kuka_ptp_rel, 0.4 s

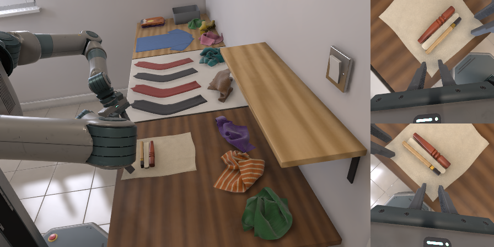R joints 83 11 -118 127 -135 71 94, 427 45 793, 28 20 -94, 57 -82 -1, 37. L joints 58 60 -92 139 -138 69 49, 431 223 794, 28 -20 -94, -58 -82 0, 36. Torso joints 708. Base. Camera 643 -810 1528, 2 83 -56, 99 -10 -11

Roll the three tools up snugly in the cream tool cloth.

R: PTP_REL {A1 -0.67, A2 0.04, A3 -0.34, A4 -0.49, A5 -0.71, A6 -0.17, A7 -0.14}
L: PTP_REL {A1 -0.70, A2 -0.23, A3 -0.19, A4 -0.60, A5 -0.79, A6 -0.45, A7 -0.05}
